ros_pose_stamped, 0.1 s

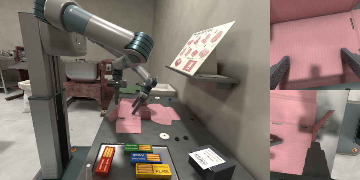R 358 -43 111, 0 0 -100, -100 4 0, 0. L 486 55 19, -47 1 -88, 3 100 0, 127. Base. Camera 418 -889 461, 7 96 -28, 100 -6 6
right_pose: {position: {x: 0.3583, y: -0.0432, z: 0.1107}, orientation: {x: 0.692, y: -0.722, z: -0.001, w: 0.000}}
right_gripper: {position: 0.0000}
left_pose: {position: {x: 0.4863, y: 0.0548, z: 0.0188}, orientation: {x: -0.015, y: -0.970, z: -0.004, w: 0.243}}
left_gripper: {position: 0.1271}
base: {forward: 0.0000, left: 0.0000, turn_left: 0.000}

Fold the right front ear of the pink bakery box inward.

right_pose: {position: {x: 0.3193, y: -0.0697, z: 0.1125}, orientation: {x: 0.692, y: -0.722, z: -0.002, w: 0.003}}
right_gripper: {position: 0.0004}
left_pose: {position: {x: 0.4824, y: 0.0562, z: 0.0080}, orientation: {x: -0.020, y: -0.970, z: -0.005, w: 0.243}}
left_gripper: {position: 0.1280}
base: {forward: -0.0001, left: 0.0000, turn_left: 0.000}
